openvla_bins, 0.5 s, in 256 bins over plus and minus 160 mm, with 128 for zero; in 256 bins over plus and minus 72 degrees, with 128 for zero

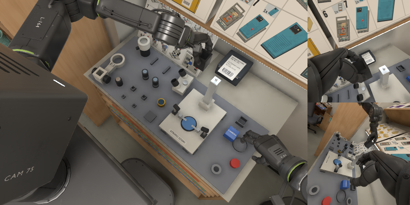R 275 133 600, -7 19 98, -43 -89 14, 42, tips 13 12 104, 20 67 105, 6 67 105, -9 34 55, -18 33 50. L 164 -151 700, 31 58 75, -63 72 -29, 36, tips 13 -15 104, 20 -63 106, 5 -63 105, -9 -35 48, -18 -34 43. Base. Camera 883, -5 -42 -91

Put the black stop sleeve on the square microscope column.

128 128 128 128 128 128 133 128 128 128 128 128 128 128 128 128 128 128 128 128 128 128 158 159 124 128 129 131 66 128 128 128 128 128 128 128 128 128 128 128 128 128 128 128 128 128 128
